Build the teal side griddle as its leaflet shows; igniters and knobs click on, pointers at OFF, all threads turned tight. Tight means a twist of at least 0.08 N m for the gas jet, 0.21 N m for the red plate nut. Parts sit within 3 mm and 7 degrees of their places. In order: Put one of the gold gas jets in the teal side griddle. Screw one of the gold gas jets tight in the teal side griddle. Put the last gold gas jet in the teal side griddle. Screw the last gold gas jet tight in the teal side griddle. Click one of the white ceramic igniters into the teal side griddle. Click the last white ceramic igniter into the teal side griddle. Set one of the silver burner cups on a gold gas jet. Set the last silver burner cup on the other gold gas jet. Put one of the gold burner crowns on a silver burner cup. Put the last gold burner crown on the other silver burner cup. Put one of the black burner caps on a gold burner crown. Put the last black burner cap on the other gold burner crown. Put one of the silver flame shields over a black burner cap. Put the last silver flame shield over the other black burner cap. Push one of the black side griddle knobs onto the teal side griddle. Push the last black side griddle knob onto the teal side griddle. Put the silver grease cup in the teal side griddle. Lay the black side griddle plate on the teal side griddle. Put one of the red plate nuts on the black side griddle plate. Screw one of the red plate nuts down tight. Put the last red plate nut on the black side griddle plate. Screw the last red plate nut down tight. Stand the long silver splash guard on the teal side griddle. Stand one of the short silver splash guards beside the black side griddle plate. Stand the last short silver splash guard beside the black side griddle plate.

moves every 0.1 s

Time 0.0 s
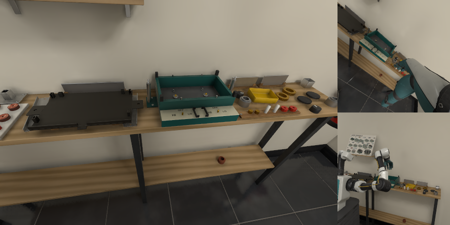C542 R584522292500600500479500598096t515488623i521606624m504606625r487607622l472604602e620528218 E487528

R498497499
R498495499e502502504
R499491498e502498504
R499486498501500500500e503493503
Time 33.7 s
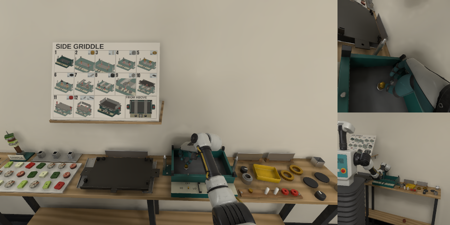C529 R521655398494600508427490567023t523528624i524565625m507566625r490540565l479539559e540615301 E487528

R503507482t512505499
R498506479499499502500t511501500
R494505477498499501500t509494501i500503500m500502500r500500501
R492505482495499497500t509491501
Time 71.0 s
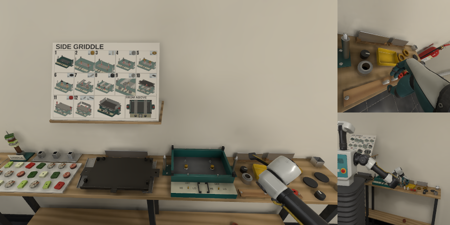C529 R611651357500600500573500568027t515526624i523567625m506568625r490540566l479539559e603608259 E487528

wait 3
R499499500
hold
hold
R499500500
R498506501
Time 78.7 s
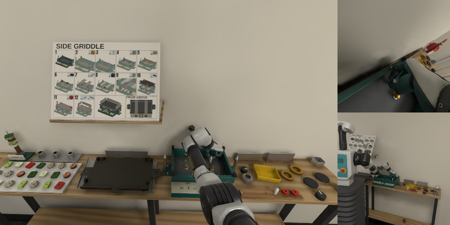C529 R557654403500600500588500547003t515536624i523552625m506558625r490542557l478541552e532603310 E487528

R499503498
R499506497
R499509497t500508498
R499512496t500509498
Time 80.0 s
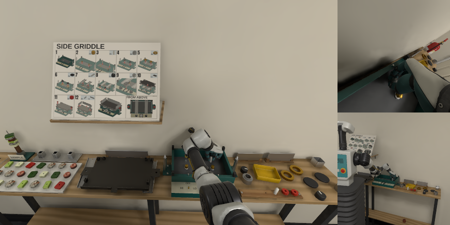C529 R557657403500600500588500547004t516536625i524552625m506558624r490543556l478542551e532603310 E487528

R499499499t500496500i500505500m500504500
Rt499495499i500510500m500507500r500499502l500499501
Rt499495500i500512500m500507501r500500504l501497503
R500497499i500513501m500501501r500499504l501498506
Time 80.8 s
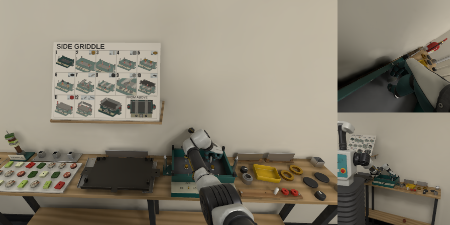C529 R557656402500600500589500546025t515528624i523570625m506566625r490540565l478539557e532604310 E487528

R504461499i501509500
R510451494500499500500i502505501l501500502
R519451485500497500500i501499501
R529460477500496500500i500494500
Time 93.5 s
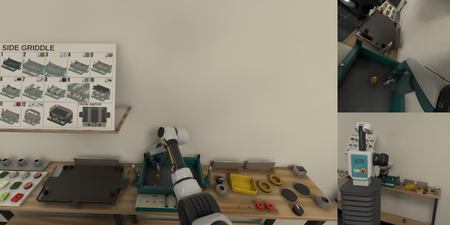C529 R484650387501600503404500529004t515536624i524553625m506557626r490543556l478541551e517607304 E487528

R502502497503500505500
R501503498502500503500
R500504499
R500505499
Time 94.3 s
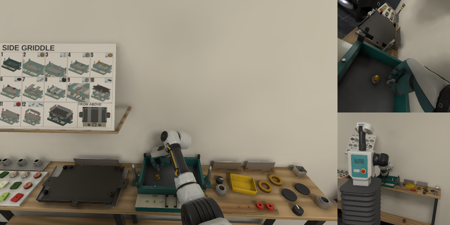C529 R484654387497600505405495529004t515536624i524553625m506557625r490543556l478541551e519610302 E487528

R499498499
R499498498
hold
hold
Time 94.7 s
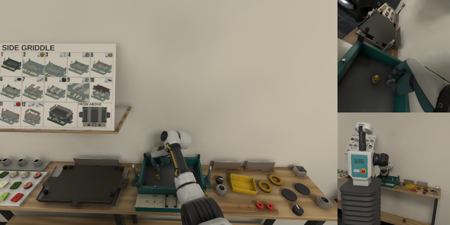C529 R484654387497600505405495529004t515536624i524553625m506557625r490543556l478541551e519610302 E487528

hold
hold
R500502498
R500505498t500509497m500492496
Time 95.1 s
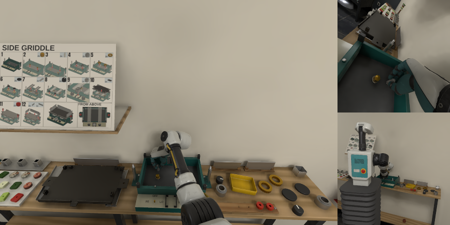C529 R484654387497600505405495529004t515536624i524553625m506557625r490543556l478541551e519610302 E487528

R500508497i499499500
R500511497
R501514496
R501516496
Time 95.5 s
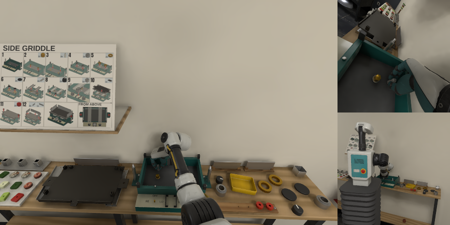C529 R484656388496600506405495529004t516536624i523553625m506557624r490543556l478541551e519611302 E487528

hold
hold
hold
R500503497t499504499m500496499
R500500499t500499500i500499500m500499500
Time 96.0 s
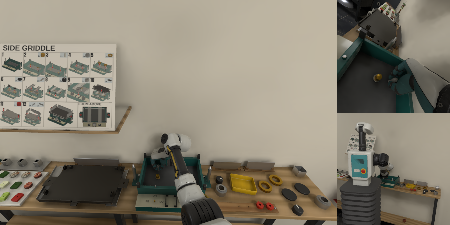C529 R484657388496600506405495529004t516536624i523553625m506557624r490543556l478541551e520611302 E487528

R499499499t500498500i500502500m500502500
Rt500496500i500505500m500504500
Rt499492500i500513500m500508500r500499502l500500501
Ri500512500m500508500r500498504l501499504
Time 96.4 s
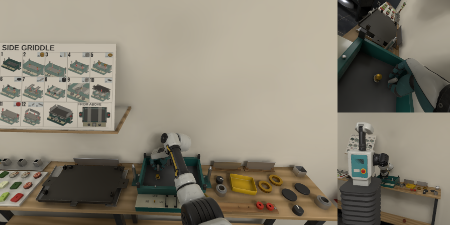C529 R484657387497600505405495529018t516529624i523562625m506563624r490542557l478541552e519610302 E487528

Rt499496500m500505501r500499504l500499503
Ri500502500r500499509l501498505
Rr500499508
R500492499t500488500i501512500m500512500r500500508l501499504
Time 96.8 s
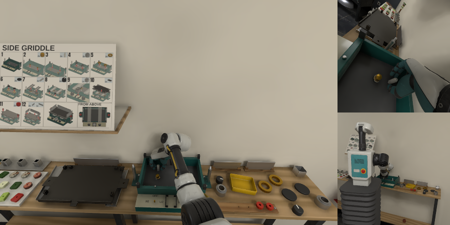C529 R484657387497600505405495529025t515526624i523567625m506567625r490540566l479539558e519610302 E487528

R501479499t500481500i501519500m500519500
R508466496i500516500r500500501
R520459492r500500499
R533464486499500500500r500500498
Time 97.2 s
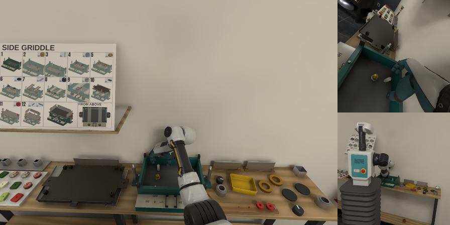C529 R490644385497600506405495529061t515509624i524585625m506585625r490540568l479539559e522612301 E487528

R542472483r500500498
R548482481498500499500r500500498
R550486481
R550489481498500499500
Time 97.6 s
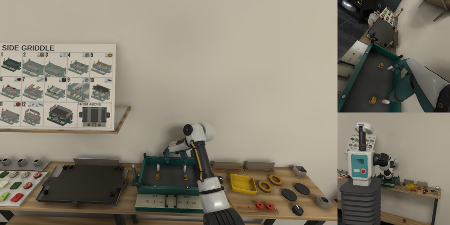C529 R509637378498600504405496530062t515508624i523585625m506585625r490540566l479539559e534617299 E487528

R550491481
R551494480
R551498480499500499500
R551501480498500499500
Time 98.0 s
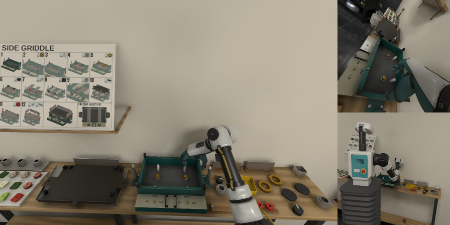C529 R529636371499600503405498530062t515508624i523585625m506585625r490540566l479539559e555620294 E487528

R550504481
R550507481
R550511480499500499500
R545517482
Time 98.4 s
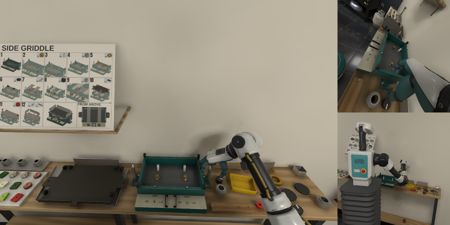C529 R549640363500600501404499530062t515508624i523585625m506585625r490540566l479539559e578617285 E487528

R538528485499500499500
R525534490
R512533494
R503523498
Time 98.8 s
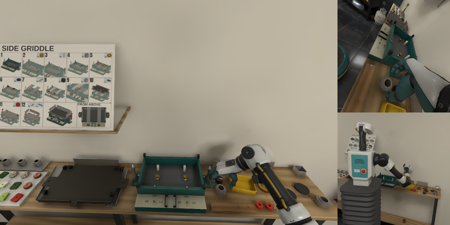C529 R558653360500600500405500530062t515508624i523585625m506585625r490540566l479539559e586616277 E487528

R500511499
hold
R500499499
hold
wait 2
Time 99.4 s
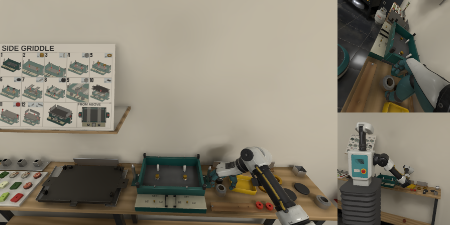C529 R558655360500600500404500530062t515508624i523585625m506585625r490540566l479539559e586617277 E487528

R499507500
R499515501t500507500i500493500m500494500
R499518500t500513500i500487500m500488500
R499515500t500513500i500488500m500488500
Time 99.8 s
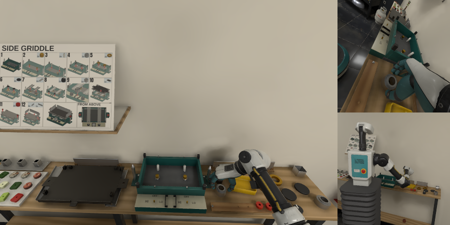C529 R558660360500600500404500530049t515514624i523578625m506579625r490540566l479539559e583618277 E487528

R499508499t500506500i500497500m500493500
R499502499m500501500r500500499
Rt501507499i500498500m500499499r500500497l500501498
Rt501512498i499494499m500496498l501500497
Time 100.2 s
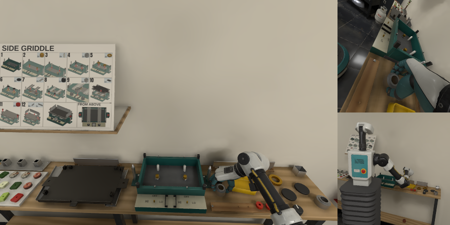C529 R559662360500600500405500530040t515519624i524575625m506575625r490540564l479539558e582619277 E487528

R499499499t501510498r500500497l501500497
Rt501513498i499491498m500492498r500500497l501500498
Rr500500497l500500498
Rr500500497l500500498
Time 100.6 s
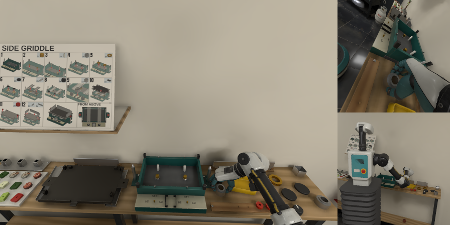C529 R558662360500600500405500530039t515520624i524573625m506574625r491540561l479539555e582619277 E487528

Rt500513498i499493499r500500497l500500498
R499490499
R498476499r499501498l500501498
R491461500
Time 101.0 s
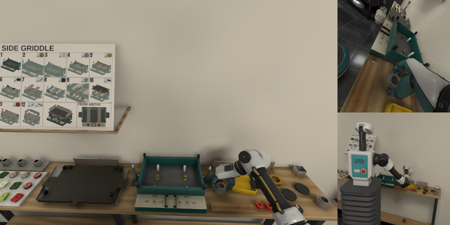C529 R558657360500600500405500530039t515519624i524573625m506574625r490541558l479540552e584618277 E487528

R481451501
R468451501m500494499r500501499l500501499
R457457502499500500500
R449467504
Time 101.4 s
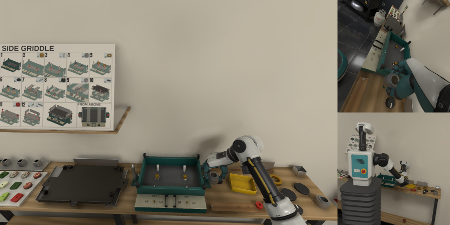C529 R545640361500600500405500530039t515520624i524573625m506574625r490541557l478541551e580618282 E487528

R445477507r500501499l500501499
R443487510
R443495513501500501500
R443502515501500502500
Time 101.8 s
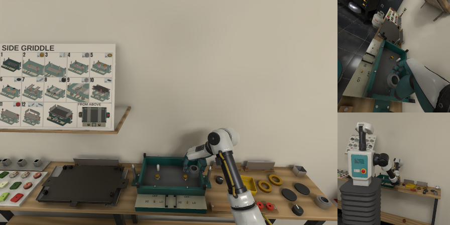C529 R523636366499600500405499530039t515520624i524573625m506574625r490542556l478542551e556623290 E487528

R444507517501500502500
R445510517501500502500
R445512516
R444514513
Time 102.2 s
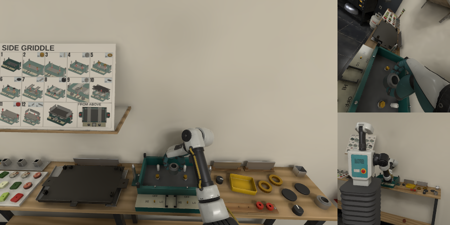C529 R501641373497600500405497530039t515520624i524573625m506574625r490542556l478542551e533621294 E487528

R444515510501500498500
R452517505500500497500
R468520502
R484518500
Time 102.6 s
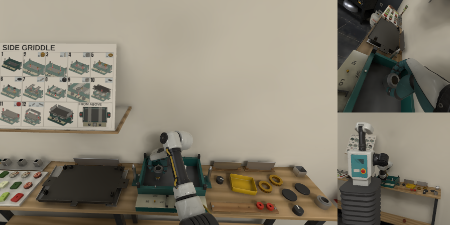C529 R485649376500600500404500530039t515520624i524573625m506574625r490542556l478542551e518617295 E487528

R495510499
R499503499
hold
hold
hold
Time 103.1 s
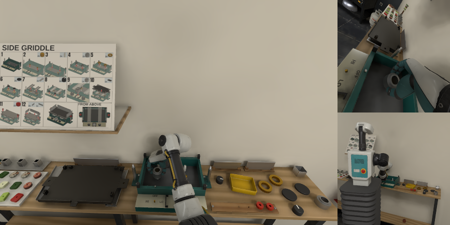C529 R484651376499600500405499530039t515520624i524573625m506574625r490542556l478542551e517617294 E487528

R498498498501500499500
R498499498501500497500
R498501498501499497500
R499502498
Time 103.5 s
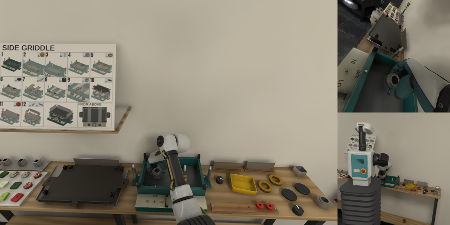C529 R484652375502600501404502529039t515520624i524573625m506574625r490542556l478542551e516617294 E487528

R500504499
R500505499
R500505499
R499504499
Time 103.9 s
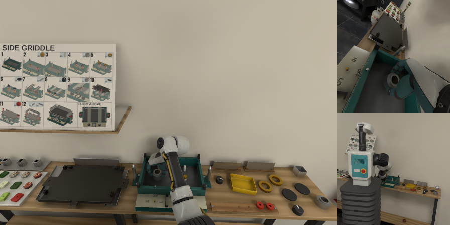C529 R484654375502600501404502529039t515520624i524573625m506574625r490542556l478542551e516618294 E487528

R499504499
R499504499
R499504498
R500504499
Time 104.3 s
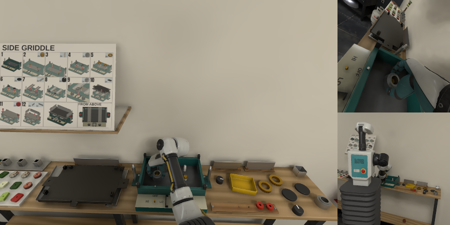C529 R484657375502600501404502529039t515520624i524573625m506574625r490542556l478542551e516618293 E487528

R500504499
R499503499
R499503498
R499498499
